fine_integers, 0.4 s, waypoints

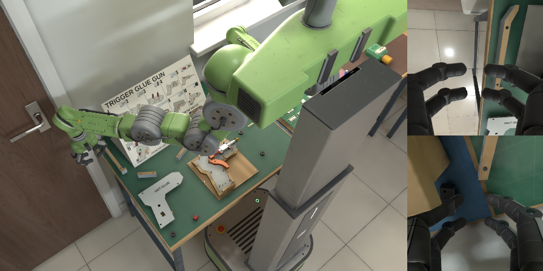R 584 -270 787, 19 -6 -98, 33 94 0, 27, tips 19 -22 147, 18 21 147, -18 21 147, -18 -21 147. L 515 485 838, 0 -10 -100, 1 -100 10, 21, tips 18 18 130, 18 -19 131, -18 -18 130, -18 18 130. Base. Camera -338 608 2009, 46 -36 -81, -62 -79 0
58391,-27038,78668,4937,29031,-467,2700,1855,-2184,14668,1842,2117,14658,-1842,2112,14653,-1842,-2121,14655,51456,48500,83829,30454,121,-63,2069,1841,1819,13027,1842,-1850,13076,-1842,-1767,13035,-1842,1769,13049,0,0,0

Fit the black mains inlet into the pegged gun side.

58367,-27047,78651,4938,29022,-482,5123,1855,-3544,14670,1842,3528,14659,-1842,3573,14654,-1842,-3532,14657,51396,48456,83890,30452,122,-59,2147,1826,1816,13024,1842,-1800,13066,-1842,-1820,13083,-1842,1822,13096,40,-27,5
